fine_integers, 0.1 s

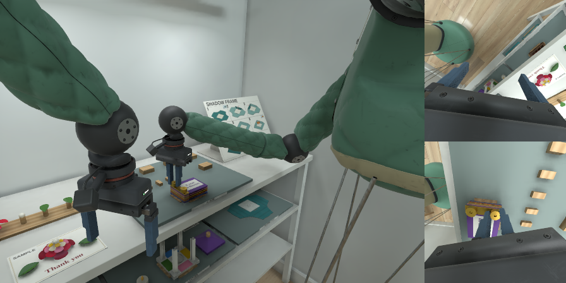R 623 54 62, 0 0 -100, 98 19 0, 20. L 432 374 136, 0 0 -100, 93 36 0, 110. Base. Camera 93 570 442, 56 -77 -31, -80 -60 3
62259,5385,6184,-20018,-24195,40,1960,43246,37423,13596,17713,25891,-38,11000,0,0,0

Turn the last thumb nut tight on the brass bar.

62257,5395,6240,-20030,-24189,78,3060,43214,37442,13604,17708,25886,-43,11000,-2,1,0
